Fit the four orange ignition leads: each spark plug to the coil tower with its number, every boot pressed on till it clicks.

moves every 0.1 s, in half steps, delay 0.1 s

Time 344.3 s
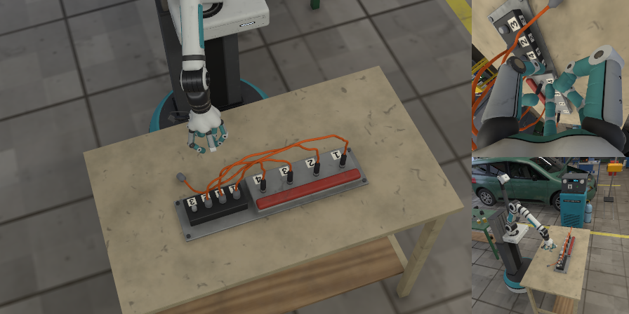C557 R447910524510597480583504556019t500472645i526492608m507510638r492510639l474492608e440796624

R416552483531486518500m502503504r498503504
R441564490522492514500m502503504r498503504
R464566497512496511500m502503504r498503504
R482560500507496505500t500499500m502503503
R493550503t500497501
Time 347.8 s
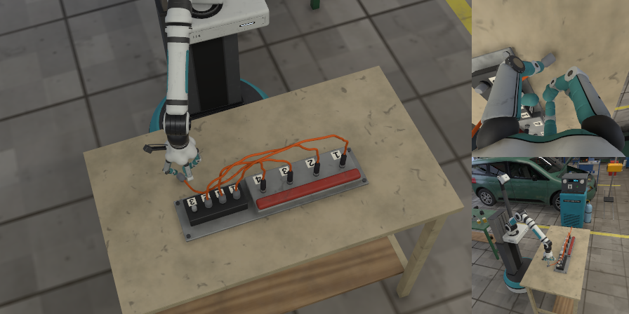C557 R426933521495600505576500565031t500469646i493502610m512516646r488516647l474492608e435813602

Ri494502493
Ri494502493
Ri494502493
Ri495502493
Ri495502492
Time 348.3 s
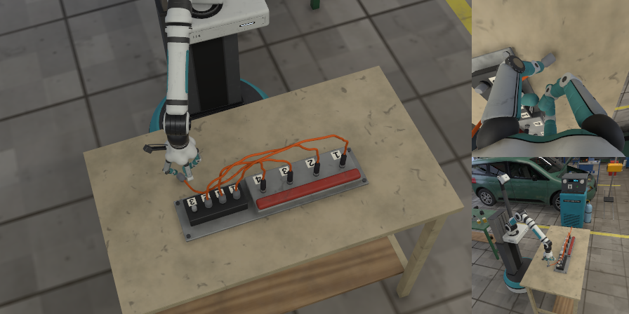C557 R426933521495600505576500565031t500469646i485505600m512516646r488516647l474492608e435813602

hold
hold
hold
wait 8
R500508500500502500500
R498518498502506500500
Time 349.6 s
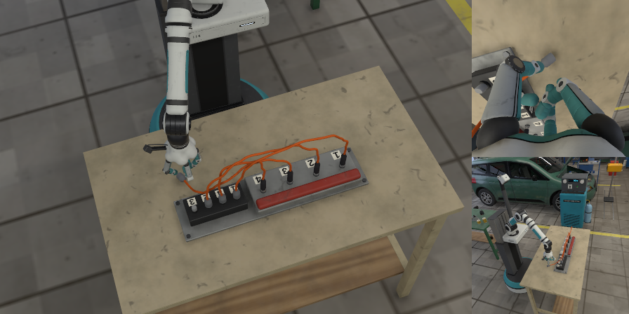C557 R426933521495600505576500565031t500469646i480507594m512516646r488516647l474492608e435814602

R495528493502510502500
R493534493502514502500
R495540495502512500500
R496540497502508500500
R496534501
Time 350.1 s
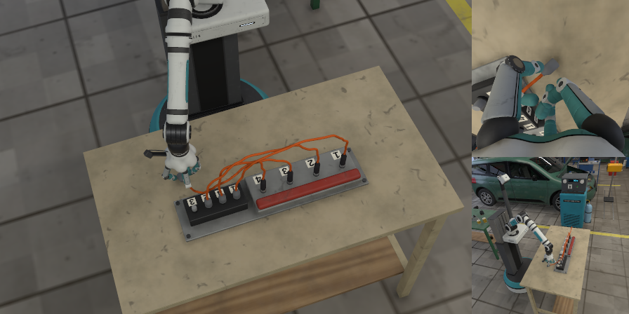C557 R425942519495600508582499558031t500469646i480507594m512516646r488516647l474492608e434820597

R497526504
R497520504
R500514502
R500506502
hold
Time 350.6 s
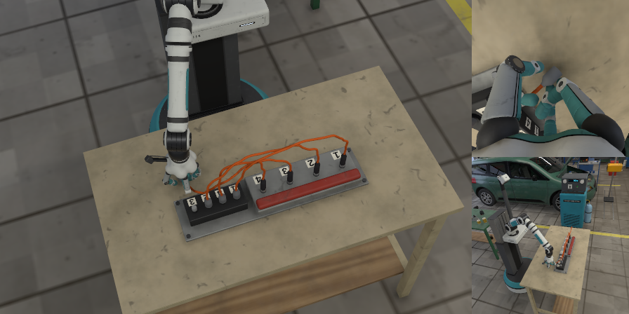C557 R425948519495600508582500557031t500469646i480507594m512516646r488516647l474492608e434823595

hold
hold
Rt500508503m495492498r506491497
Rm491488492r509488492
Rt500509502m491488492r509488492
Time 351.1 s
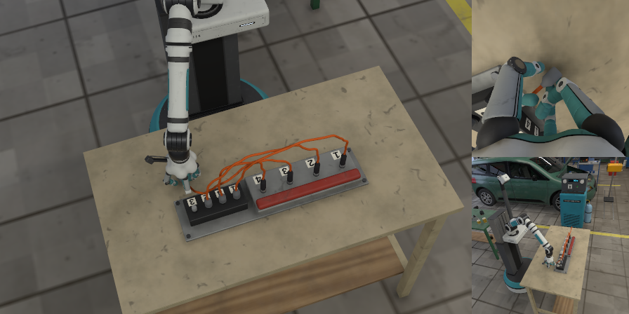C557 R425948520495600508582500557018t500474649i480507594m508511644r493510644l474492608e434823595

Rt500515497m491489491r509489491
Rt500516496m491489491r509489491
Rt500518495m491490491r509490490
Rt500522491
Rt500527486m490491491
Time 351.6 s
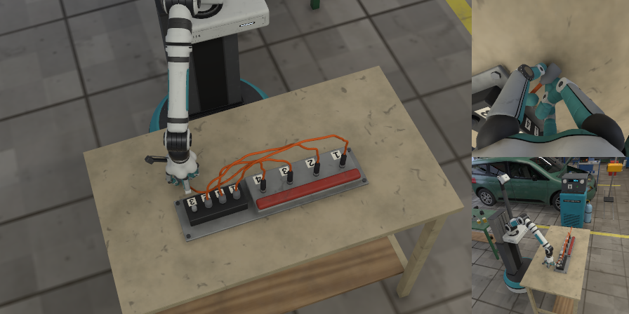C557 R425948520495600508582500557012t500476652i480507594m507507641r495506641l474491608e434823595

Rt500530484r508491492
Rt500530483
Rt500530482
hold
hold
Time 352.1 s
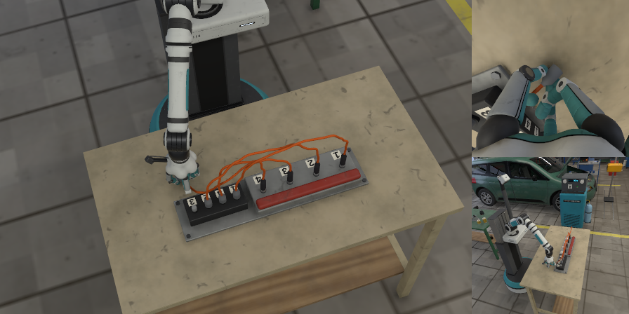C557 R425948520495600508582500557013t500480650i480507594m506510642r494509642l474491608e434823595

R500490502495500503500
R500480502491500506500
R499468504486500509500
R499462504479500512500
R500454502473498513500
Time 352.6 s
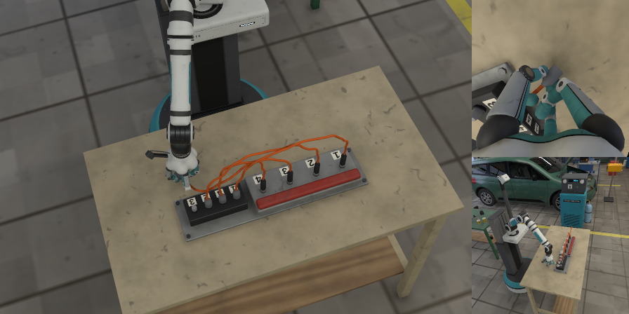C557 R425943519488599498582511557013t500480650i480507594m506511642r494509642l474491608e436816600

R498448502469498514500
R496450499465498511500
R496454497464496507500
R497460495465496501500
R495462493464496497500
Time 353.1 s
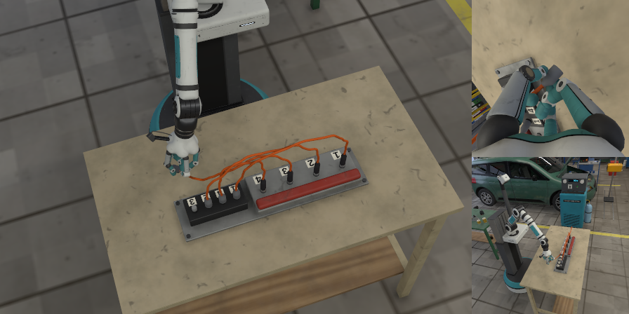C557 R424931518481593467579534551013t500480650i480507594m506511642r494509642l474491608e438803613

R494466489465496493500
R494470487465494489500
R493474484467494483500
R494476480469494482500
R493476474472494478500
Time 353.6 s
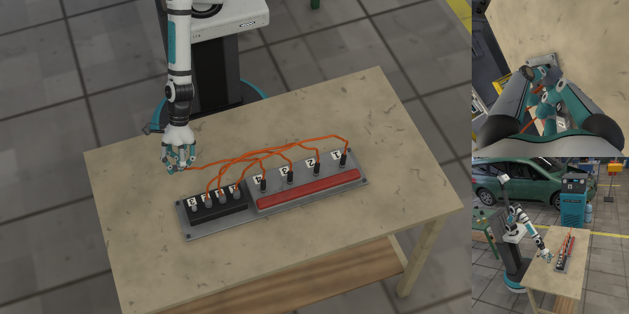C557 R423923512493580440581540543013t500480650i480507593m506511642r494509643l474491608e434799620

R497480473474490475500
R500484471478488469500
R498486469480488469500
R501490465483486470500
R505492462486484469500
